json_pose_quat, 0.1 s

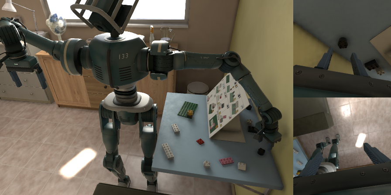R 292 -297 446, 0 0 -100, 0 -100 0, 110. L 122 748 68, -11 18 -98, -86 -50 1, 48. Base. Camera 890 328 862, -79 -18 -58, -19 98 -4
{"right": {"position": [0.292, -0.297, 0.446], "rotation": [0.000, -1.000, 0.001, 0.000], "gripper": 0.110}, "left": {"position": [0.122, 0.748, 0.068], "rotation": [0.050, -0.861, 0.497, 0.094], "gripper": 0.048}, "base": [0.000, 0.000, 0.000]}

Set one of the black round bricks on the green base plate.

{"right": {"position": [0.292, -0.297, 0.447]}, "left": {"position": [0.122, 0.748, 0.065], "rotation": [0.050, -0.860, 0.499, 0.094]}}
